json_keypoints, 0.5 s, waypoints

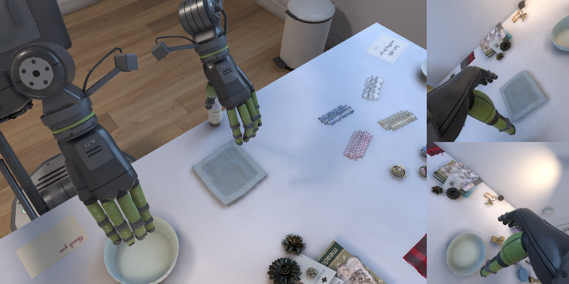R 561 28 979, 0 0 -100, 100 0 0, 96, tips 15 -12 123, 21 106 124, 4 106 125, -13 107 122, -28 104 102. L 465 301 886, 0 0 -100, -100 4 0, 96, tips 15 12 123, 21 -106 124, 4 -106 125, -13 -107 122, -28 -104 102. Camera 873 -40 1484, -49 38 -78, 61 79 -1
{"right": {"points": [561.4, 28.2, 1099.0, 503.2, 28.0, 979.1, 619.2, 27.9, 978.9], "thumb": [14.9, -12.0, 123.1], "index": [21.1, 105.6, 124.2], "middle": [3.9, 106.3, 125.3], "ring": [-12.6, 106.7, 121.6], "little": [-28.1, 104.4, 102.2]}, "left": {"points": [465.2, 301.1, 1005.9, 407.4, 303.7, 885.9, 523.3, 298.6, 886.0], "thumb": [15.0, 12.0, 123.1], "index": [21.1, -105.6, 124.2], "middle": [3.9, -106.2, 125.3], "ring": [-12.6, -106.9, 121.5], "little": [-28.2, -104.4, 102.2]}}

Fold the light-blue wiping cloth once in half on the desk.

{"right": {"points": [561.1, 28.0, 1099.1, 502.9, 27.8, 979.2, 618.9, 27.8, 979.0]}, "left": {"points": [462.2, 297.1, 985.9, 408.4, 299.5, 865.9, 516.2, 294.8, 865.9], "thumb": [15.1, 3.0, 124.3], "index": [21.1, -97.0, 125.1], "middle": [3.9, -99.5, 125.3], "ring": [-12.5, -98.5, 121.6], "little": [-28.0, -101.0, 103.7]}}
